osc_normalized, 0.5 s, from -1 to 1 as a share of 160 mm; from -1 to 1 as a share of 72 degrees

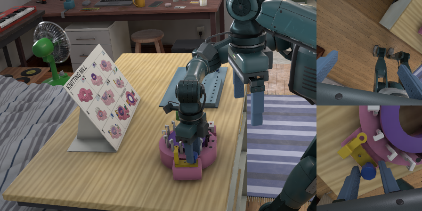R 461 31 79, 0 -1 -100, -59 -81 0, 34. L 387 331 388, 0 0 -100, 0 -100 0, 110. Base. Camera 608 1077 800, -5 -89 -46, -99 11 -10

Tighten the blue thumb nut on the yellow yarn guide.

[-0.002, 0.002, 0.003, -0.002, 0.001, 0.834, 0.38, 0.000, 0.000, 0.000, 0.000, 0.000, 0.000, -1.00, 0.000, 0.000, 0.000]
